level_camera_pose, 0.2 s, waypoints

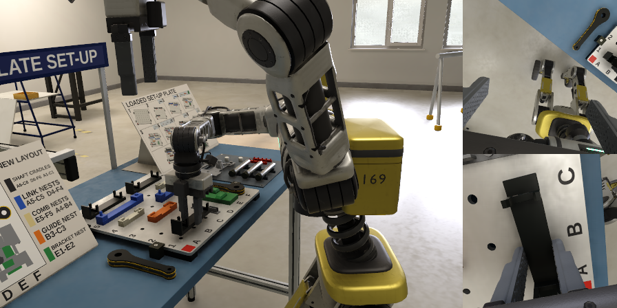R -120 486 966, 0 100 0, 89 0 -46, 29. L -143 90 649, 0 100 0, 6 0 100, 110. Base. Camera 1403, -1 31 95, 100 4 0
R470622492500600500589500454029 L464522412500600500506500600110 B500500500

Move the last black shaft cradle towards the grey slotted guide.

R470623492500600500589500454020
